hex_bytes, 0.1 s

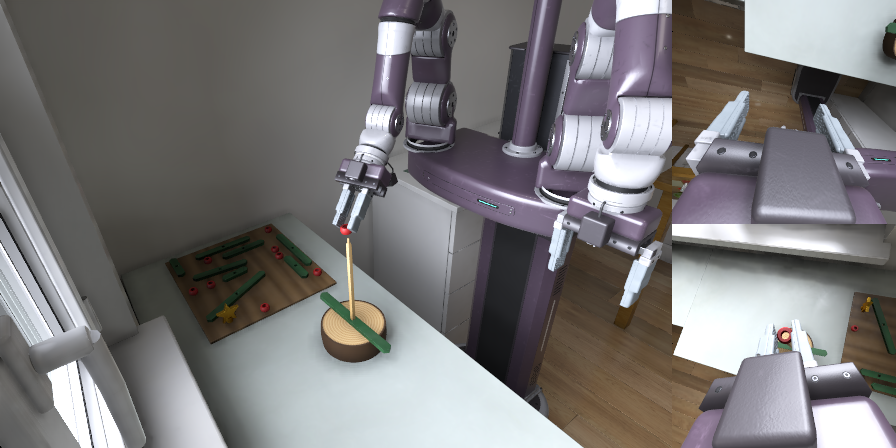R -7 435 715, -40 70 -60, -83 0 55, 23. L 343 409 485, 0 100 0, -58 0 82, 94. Base. Camera 1529, -3 52 85, 100 6 0

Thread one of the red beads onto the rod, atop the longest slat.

7EB7F980C800800800DA5800800800800800800000800800800
